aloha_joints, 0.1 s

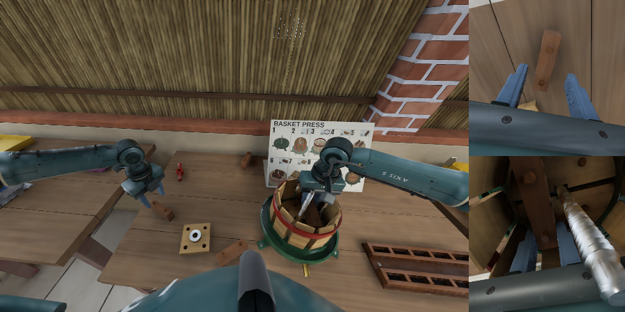R joints 74 50 -85 108 -101 87 -122, 434 -211 125, 0 0 -100, 1 100 0, 25. L joints 88 65 -107 107 84 -72 -71, 417 323 96, -1 0 -100, 91 -41 0, 50. Torso joints 434. Base. Camera 114 8 571, 76 7 -64, 9 -100 0
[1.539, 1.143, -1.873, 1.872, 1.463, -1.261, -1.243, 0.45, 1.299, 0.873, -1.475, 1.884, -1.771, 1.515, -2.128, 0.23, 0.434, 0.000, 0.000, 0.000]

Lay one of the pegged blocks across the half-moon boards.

[1.539, 1.143, -1.873, 1.872, 1.463, -1.261, -1.243, 0.45, 1.297, 0.871, -1.476, 1.880, -1.773, 1.513, -2.130, 0.00, 0.434, 0.000, 0.000, 0.000]
